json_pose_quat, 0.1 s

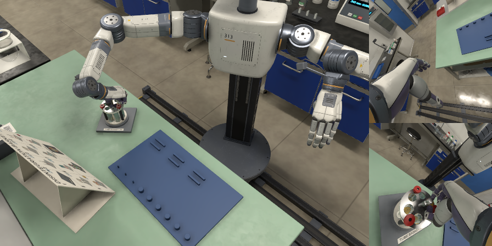R 425 -441 104, -6 2 -100, -90 43 6, 7, tips 17 31 107, 18 61 109, 6 45 63, -10 43 56, -22 42 51. L 448 330 258, 0 0 -100, -100 0 0, 96, tips 15 12 123, 21 -105 124, 4 -107 125, -13 -106 122, -28 -105 102. Base. Camera 1176 218 1008, -61 -29 -74, -37 93 -6
{"right": {"position": [0.425, -0.441, 0.104], "rotation": [0.018, 0.535, -0.844, -0.026], "gripper": 0.007, "thumb": [0.017, 0.031, 0.107], "index": [0.018, 0.061, 0.109], "middle": [0.006, 0.045, 0.063], "ring": [-0.010, 0.043, 0.056], "little": [-0.022, 0.042, 0.051]}, "left": {"position": [0.448, 0.330, 0.258], "rotation": [0.000, -0.707, 0.707, 0.001], "gripper": 0.096, "thumb": [0.015, 0.012, 0.123], "index": [0.021, -0.105, 0.124], "middle": [0.004, -0.107, 0.125], "ring": [-0.013, -0.106, 0.122], "little": [-0.028, -0.105, 0.102]}, "base": [0.000, 0.000, 0.000]}

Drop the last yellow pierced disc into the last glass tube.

{"right": {"position": [0.425, -0.441, 0.103], "gripper": 0.010, "thumb": [0.017, 0.028, 0.107], "index": [0.018, 0.064, 0.109], "ring": [-0.010, 0.042, 0.056]}, "left": {"ring": [-0.013, -0.106, 0.121]}}
